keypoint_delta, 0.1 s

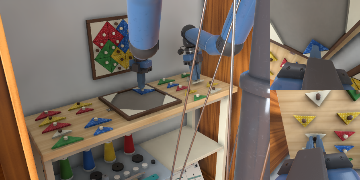R 279 457 1283, 14 98 -15, -74 0 -67, 13. L 5 447 1182, 0 100 0, -82 0 57, 0. Base. Camera 490, -2 37 93, 100 6 0

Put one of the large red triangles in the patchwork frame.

R491480496493499493514499508 L479492482469501517532501483 B500500500
